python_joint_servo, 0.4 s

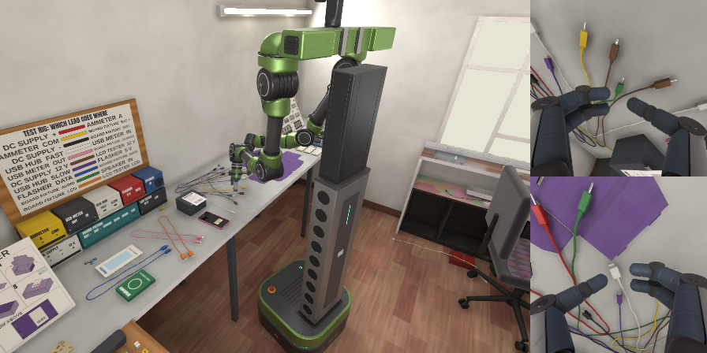R joints -25 19 61 -33 -59 -117, 578 -35 864, -4 3 -100, -90 43 5, 27, tips 0 -22 129, 12 22 131, -12 22 131. L joints -13 0 88 -15 -109 -20, 463 164 873, 29 -5 -95, -80 54 -27, 20, tips 0 19 129, 12 -19 131, -12 -18 130. Torso joints 787. Base. Camera -677 970 1757, 64 -58 -50, -67 -74 2
right.servo_j([-0.444, 0.330, 1.071, -0.577, -1.028, -2.041])
right.gripper.move(0.027)
right.move_thumb(0.000, -0.022, 0.129)
right.move_index(0.012, 0.022, 0.131)
right.move_middle(-0.012, 0.022, 0.131)
left.servo_j([-0.225, 0.006, 1.535, -0.257, -1.897, -0.352])
left.gripper.move(0.020)
left.move_thumb(0.000, 0.019, 0.129)
left.move_index(0.012, -0.019, 0.131)
left.move_middle(-0.012, -0.018, 0.130)
torso.move(0.787)
base.move(0.000, 0.000, 0.000)

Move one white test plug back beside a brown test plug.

right.servo_j([-0.431, 0.389, 0.933, -0.471, -0.799, -2.301])
right.move_index(0.012, 0.022, 0.130)
left.gripper.move(0.021)
left.move_index(0.012, -0.018, 0.131)
left.move_middle(-0.012, -0.018, 0.131)
